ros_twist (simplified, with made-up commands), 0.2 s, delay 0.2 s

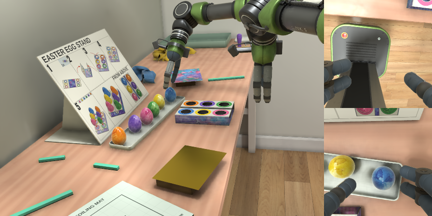R 551 -261 85, 31 3 -95, 11 -99 0, 55, tips 0 -37 145, 12 36 147, -12 36 147. L 208 -26 143, 1 -14 -99, 2 -99 14, 65, tips 0 41 141, 12 -40 142, -12 -41 142. Base. Camera 141 859 462, 34 -86 -37, -94 -33 -9

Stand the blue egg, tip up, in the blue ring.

right_twist: {linear: {x: -0.006, y: -0.012, z: -0.080}, angular: {x: 0.00, y: 0.00, z: 0.00}}
right_gripper: {position: 0.051}
right_thumb: {thumb_x: 0.000, thumb_y: 0.019, thumb_z: 0.001}
right_index: {index_x: 0.000, index_y: -0.019, index_z: 0.000}
right_middle: {middle_x: 0.000, middle_y: -0.019, middle_z: 0.000}
left_twist: {linear: {x: 0.000, y: 0.000, z: 0.000}, angular: {x: 0.00, y: 0.00, z: 0.00}}
left_gripper: {position: 0.065}
left_thumb: {thumb_x: 0.000, thumb_y: 0.000, thumb_z: 0.000}
left_index: {index_x: 0.000, index_y: 0.000, index_z: 0.000}
left_middle: {middle_x: 0.000, middle_y: 0.000, middle_z: 0.000}
cmd_vel: {linear: {x: 0.000, y: 0.000}, angular: {z: 0.00}}
